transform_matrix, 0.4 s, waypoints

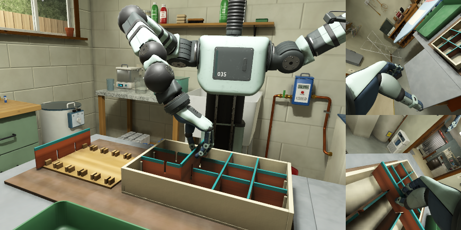R 540 -99 102, 1 1 -100, 6 100 1, 1, tips 13 32 105, 17 46 106, 3 45 105, -10 40 103. L 468 282 312, 0 0 -100, -100 0 0, 81, tips 13 10 103, 18 -89 104, 3 -89 105, -11 -90 102. Base. Camera 1095 -84 334, -96 -14 -25, -15 99 3
right matrix: -0.998 0.058 0.009 0.540 0.058 0.998 0.011 -0.099 -0.009 0.011 -1.000 0.102; gripper: 0.001; thumb: 0.013 0.032 0.105; index: 0.017 0.046 0.106; middle: 0.003 0.045 0.105; ring: -0.010 0.040 0.103
left matrix: -0.005 -1.000 -0.001 0.468 -1.000 0.005 0.000 0.282 0.000 0.001 -1.000 0.312; gripper: 0.081; thumb: 0.013 0.010 0.103; index: 0.018 -0.089 0.104; middle: 0.003 -0.089 0.105; ring: -0.011 -0.090 0.102
base: 0.000 0.000 0.000

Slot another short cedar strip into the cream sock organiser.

right matrix: -0.998 0.058 0.011 0.540 0.059 0.998 0.011 -0.098 -0.010 0.011 -1.000 0.079; gripper: 0.000; thumb: 0.013 0.037 0.103; index: 0.017 0.042 0.104; ring: -0.010 0.038 0.102
left matrix: -0.005 -1.000 -0.002 0.468 -1.000 0.005 0.000 0.283 0.000 0.002 -1.000 0.312
